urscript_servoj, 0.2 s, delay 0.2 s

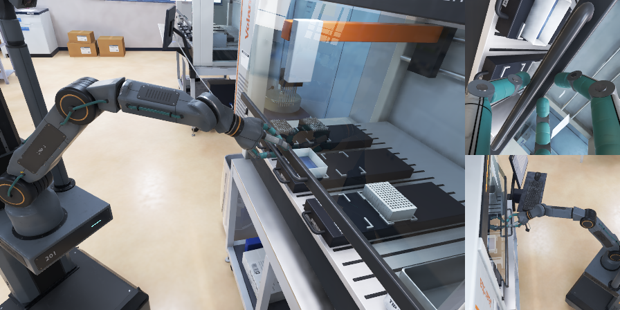R joints -26 36 62 29 33 -52, 731 404 145, 62 62 -49, 34 35 87, 35, tips 0 -26 147, 21 13 146, -22 13 146. Torso joints 389. Camera 952 -298 562, -40 75 -53, 86 50 6
servoj([-0.4509, 0.6244, 1.0762, 0.5007, 0.5711, -0.9026])
rq_move(192)
set_thumb([0.000, -0.026, 0.147])
set_index([0.021, 0.013, 0.146])
set_middle([-0.022, 0.013, 0.146])
set_torso([0.389])

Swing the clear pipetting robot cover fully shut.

servoj([-0.4711, 0.7646, 0.8324, 0.3387, 0.6703, -0.7728])
rq_move(189)
set_index([0.024, 0.012, 0.148])
set_middle([-0.024, 0.011, 0.147])
